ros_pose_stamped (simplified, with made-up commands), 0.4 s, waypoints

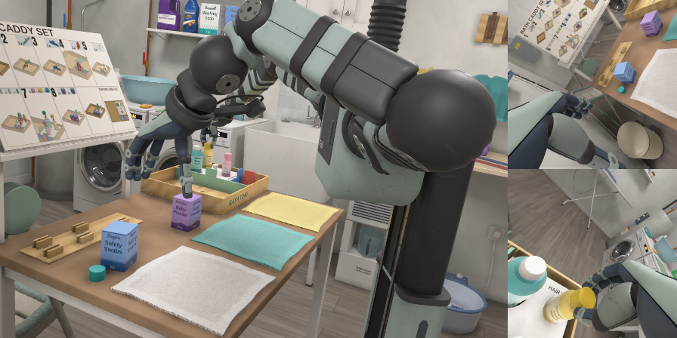R 417 -730 132, 1 1 -100, 73 -68 0, 21, tips 12 21 104, 21 55 105, 6 54 104, -8 36 47. L 409 275 285, 0 0 -100, -76 64 0, 81, tips 13 10 103, 18 -89 104, 3 -89 105, -11 -90 102. Base. Camera 309 889 480, -4 -97 -25, -99 1 12
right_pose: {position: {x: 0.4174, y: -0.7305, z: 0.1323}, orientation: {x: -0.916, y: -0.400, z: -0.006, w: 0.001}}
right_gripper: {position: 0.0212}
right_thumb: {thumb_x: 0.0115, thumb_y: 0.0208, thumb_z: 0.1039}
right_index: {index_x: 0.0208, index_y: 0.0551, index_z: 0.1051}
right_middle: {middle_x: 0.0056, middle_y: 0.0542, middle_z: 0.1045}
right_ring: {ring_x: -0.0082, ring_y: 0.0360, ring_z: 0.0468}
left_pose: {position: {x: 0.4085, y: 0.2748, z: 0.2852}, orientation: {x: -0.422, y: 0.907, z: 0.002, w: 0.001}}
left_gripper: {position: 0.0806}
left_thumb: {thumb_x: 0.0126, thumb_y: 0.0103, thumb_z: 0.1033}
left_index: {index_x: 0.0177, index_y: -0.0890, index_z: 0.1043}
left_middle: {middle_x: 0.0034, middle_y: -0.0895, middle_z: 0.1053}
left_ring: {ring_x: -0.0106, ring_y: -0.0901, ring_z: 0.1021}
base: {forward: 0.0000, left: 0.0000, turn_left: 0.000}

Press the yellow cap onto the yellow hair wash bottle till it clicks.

right_pose: {position: {x: 0.4171, y: -0.7310, z: 0.1314}, orientation: {x: -0.916, y: -0.400, z: -0.006, w: 0.001}}
right_gripper: {position: 0.0222}
right_thumb: {thumb_x: 0.0115, thumb_y: 0.0197, thumb_z: 0.1039}
right_index: {index_x: 0.0207, index_y: 0.0562, index_z: 0.1051}
right_middle: {middle_x: 0.0063, middle_y: 0.0549, middle_z: 0.1046}
right_ring: {ring_x: -0.0082, ring_y: 0.0360, ring_z: 0.0467}
left_pose: {position: {x: 0.4086, y: 0.2747, z: 0.2850}, orientation: {x: -0.422, y: 0.907, z: 0.001, w: 0.000}}
base: {forward: 0.0001, left: -0.0001, turn_left: 0.000}
